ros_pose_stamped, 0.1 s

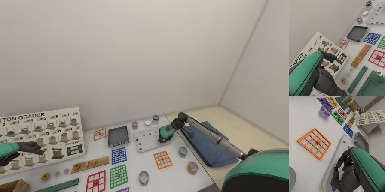R 440 -334 29, 13 -1 -99, 7 100 0, 3, tips 18 34 106, 18 59 108, 6 44 67, -10 41 60, -21 40 54. L 403 269 251, 1 0 -100, -87 49 -1, 96, tips 15 12 123, 24 -105 124, 6 -106 125, -10 -40 66, -22 -39 60. Base. Camera 105 -36 617, 80 -35 -48, -39 -92 2
right_pose: {position: {x: 0.4398, y: -0.3335, z: 0.0287}, orientation: {x: 0.037, y: 0.997, z: 0.000, w: 0.067}}
right_gripper: {position: 0.0027}
right_thumb: {thumb_x: 0.0178, thumb_y: 0.0339, thumb_z: 0.1059}
right_index: {index_x: 0.0183, index_y: 0.0586, index_z: 0.1075}
right_middle: {middle_x: 0.0060, middle_y: 0.0444, middle_z: 0.0669}
right_ring: {ring_x: -0.0103, ring_y: 0.0414, ring_z: 0.0596}
right_little: {little_x: -0.0214, little_y: 0.0403, little_z: 0.0543}
left_pose: {position: {x: 0.4029, y: 0.2694, z: 0.2507}, orientation: {x: -0.507, y: 0.862, z: -0.001, w: 0.004}}
left_gripper: {position: 0.0960}
left_thumb: {thumb_x: 0.0151, thumb_y: 0.0123, thumb_z: 0.1230}
left_index: {index_x: 0.0239, index_y: -0.1054, index_z: 0.1243}
left_middle: {middle_x: 0.0060, middle_y: -0.1062, middle_z: 0.1253}
left_ring: {ring_x: -0.0102, ring_y: -0.0397, ring_z: 0.0660}
left_little: {little_x: -0.0217, little_y: -0.0386, little_z: 0.0599}
base: {forward: 0.0000, left: 0.0000, turn_left: 0.000}

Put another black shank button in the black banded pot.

right_pose: {position: {x: 0.4626, y: -0.3390, z: 0.0384}, orientation: {x: 0.098, y: 0.993, z: -0.004, w: 0.067}}
right_gripper: {position: 0.0002}
right_thumb: {thumb_x: 0.0178, thumb_y: 0.0356, thumb_z: 0.1047}
right_index: {index_x: 0.0183, index_y: 0.0564, index_z: 0.1063}
right_middle: {middle_x: 0.0060, middle_y: 0.0445, middle_z: 0.0668}
right_ring: {ring_x: -0.0105, ring_y: 0.0417, ring_z: 0.0593}
right_little: {little_x: -0.0210, little_y: 0.0402, little_z: 0.0542}
left_pose: {position: {x: 0.4029, y: 0.2694, z: 0.2506}, orientation: {x: -0.507, y: 0.862, z: -0.001, w: 0.004}}
left_thumb: {thumb_x: 0.0151, thumb_y: 0.0120, thumb_z: 0.1231}
left_index: {index_x: 0.0231, index_y: -0.1057, index_z: 0.1242}
left_ring: {ring_x: -0.0102, ring_y: -0.0398, ring_z: 0.0659}
left_little: {little_x: -0.0211, little_y: -0.0386, little_z: 0.0603}
